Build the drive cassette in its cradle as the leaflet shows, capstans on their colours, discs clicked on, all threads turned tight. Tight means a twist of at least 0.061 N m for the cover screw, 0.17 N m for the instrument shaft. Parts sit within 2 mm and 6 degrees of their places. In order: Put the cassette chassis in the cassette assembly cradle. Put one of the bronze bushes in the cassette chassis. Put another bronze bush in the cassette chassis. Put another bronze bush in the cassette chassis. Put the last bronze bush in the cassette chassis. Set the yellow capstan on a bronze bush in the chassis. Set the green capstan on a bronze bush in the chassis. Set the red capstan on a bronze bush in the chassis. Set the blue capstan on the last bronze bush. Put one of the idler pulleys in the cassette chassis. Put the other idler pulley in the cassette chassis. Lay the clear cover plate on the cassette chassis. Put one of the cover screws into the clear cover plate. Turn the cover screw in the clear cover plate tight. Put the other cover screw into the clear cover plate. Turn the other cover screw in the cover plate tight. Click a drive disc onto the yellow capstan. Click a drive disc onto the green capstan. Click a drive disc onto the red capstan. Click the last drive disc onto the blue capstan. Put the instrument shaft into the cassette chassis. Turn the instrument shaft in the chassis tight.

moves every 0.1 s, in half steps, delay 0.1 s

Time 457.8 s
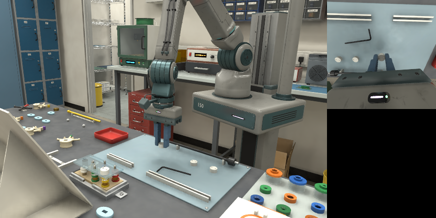C515 R500584442500600500415500553021e520449483

R422486427500506500500
R422486427498504501500e466542485
R422484427498506501500e467546482
R422484427498506501500e472550475
R422486427500506500500e475556468
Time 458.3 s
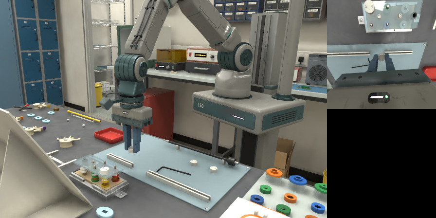C515 R478580422501600500418500558021e511460479

R426486429501506502500e476560465
R427488431499506503500e478566462
R439496445
R461510464498502501500
R481514483
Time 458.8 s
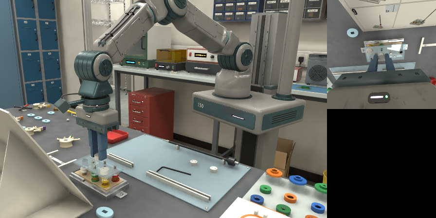C515 R460578404500600500421500561021e504477470

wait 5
R500500500
hold
hold
hold
R499502498
R499506498
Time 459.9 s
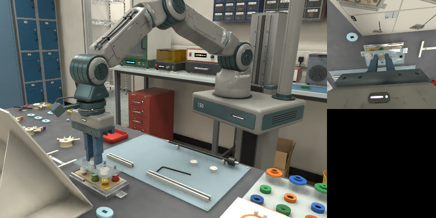C515 R458579403500600500421500562021e503481468

R500508500
R500508500
R500510500
R500510500
R501510502
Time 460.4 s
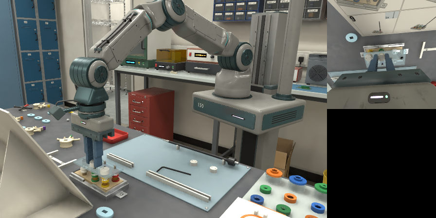C515 R458581403500600500421500562021e503482467

R501508502
R500502500
hold
hold
R500506500
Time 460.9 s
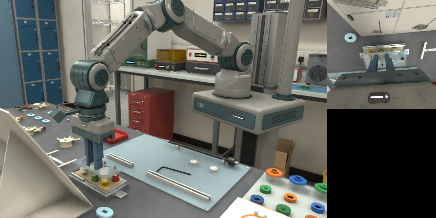C515 R458582403500600500421500562021e503483467

R500512500
R500516500
R500520500
R500522500
R500518500
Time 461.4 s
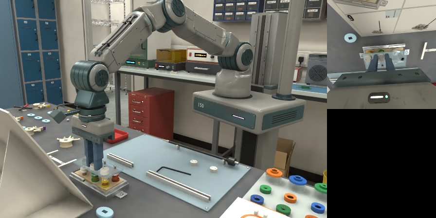C515 R458583403500600499421500562021e503483467

R501508502
R501500502
R501498502
hold
hold
